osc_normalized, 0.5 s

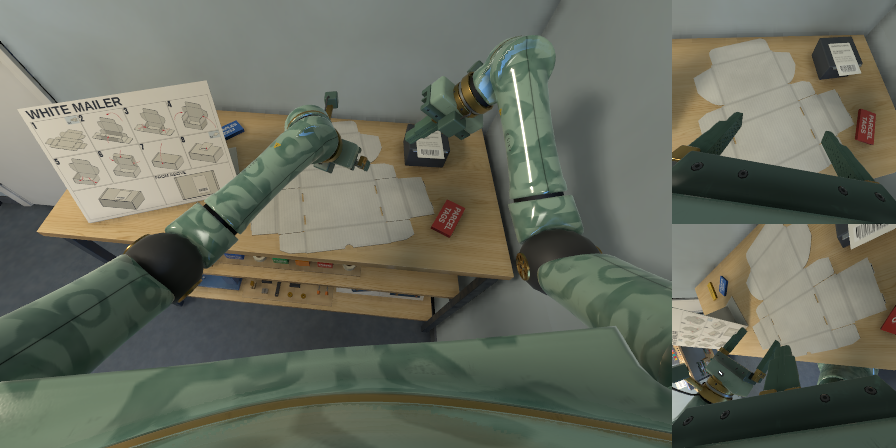R 540 -201 1101, 24 51 -82, -15 -82 -55, 0. L 570 -60 1020, 51 -31 -80, -52 -85 0, 110. Base. Camera 91 -5 1527, 51 -4 -86, -8 -100 0

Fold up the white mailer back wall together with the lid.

[0.004, 0.006, -0.200, 0.000, 0.000, 0.000, 1.00, -0.002, 0.002, -0.200, 0.001, 0.014, 0.000, -1.00, 0.000, 0.000, 0.000]
